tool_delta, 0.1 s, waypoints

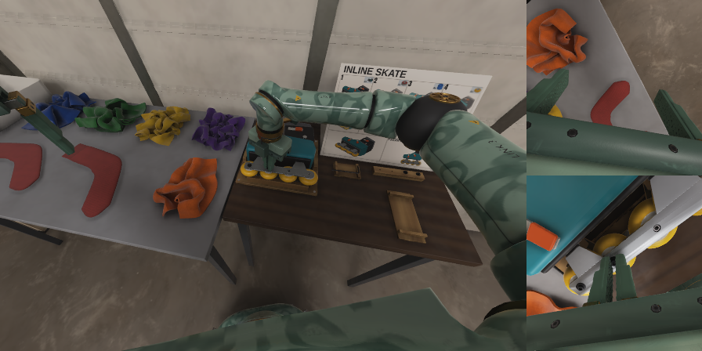R 18 437 372, 1 100 0, 79 0 -62, 6. L -366 208 183, 0 100 0, -81 0 -59, 110. Base. Camera 1316, 0 80 61, 100 0 0

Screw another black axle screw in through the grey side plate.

R499499500500500534494 L500500500500500500500 B500500500
